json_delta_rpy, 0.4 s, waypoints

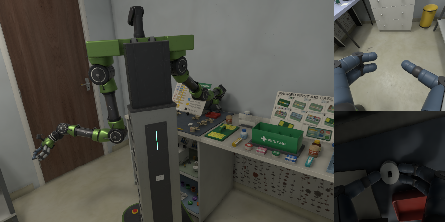R 473 -730 808, 0 0 -100, -93 -37 0, 30, tips 0 -24 129, 12 24 130, -12 23 130. L 112 671 863, -65 59 -48, 75 62 -24, 42, tips 0 30 129, 12 -29 131, -12 -29 130. Base. Camera -1245 272 1507, 90 -29 -32, -32 -94 -6

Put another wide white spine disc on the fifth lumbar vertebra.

{"right": {"position": {"x": -30.9, "y": -5.8, "z": 37.3}, "rotation": {"roll": -0.5, "pitch": -5.1, "yaw": -1.0}, "grip": 0.12, "thumb": {"thumb_x": 0.0, "thumb_y": 2.3, "thumb_z": -0.1}, "index": {"index_x": 0.0, "index_y": -1.8, "index_z": -0.4}, "middle": {"middle_x": 0.0, "middle_y": -1.0, "middle_z": 0.1}}, "left": {"position": {"x": 0.0, "y": -0.2, "z": 0.2}, "rotation": {"roll": -0.1, "pitch": 0.0, "yaw": 0.0}, "thumb": {"thumb_x": 0.0, "thumb_y": 0.5, "thumb_z": -0.1}, "index": {"index_x": 0.0, "index_y": -0.3, "index_z": 0.1}, "middle": {"middle_x": 0.0, "middle_y": -0.1, "middle_z": -0.1}}}
